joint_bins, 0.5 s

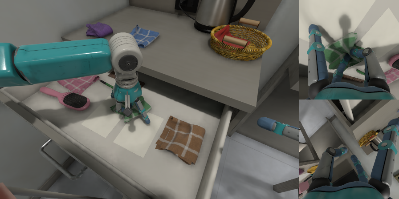R joints 40 44 -83 142 -11 -93 85, 345 -130 238, 77 18 -61, 59 15 79, 16, tips 0 -15 123, 96 0 109, 0 15 123, -96 0 108. L joints 17 30 -40 95 28 -91 35, 363 260 28, 1 10 -99, -99 12 0, 0, tips 0 12 121, 85 0 118, 0 -1 120, -76 0 122. Torso joints 451. Base. Head 31 49. Camera 143 41 412, 56 34 -75, 52 -85 0

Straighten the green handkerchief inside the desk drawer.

128 128 128 128 128 128 128 33 128 128 128 128 128 128 128 128 128 128 128 128 127 128 133 120 137 140 119 0 128 128 128 128 128 128 128 128 128 128 128 128 128 128 128 128 128 128
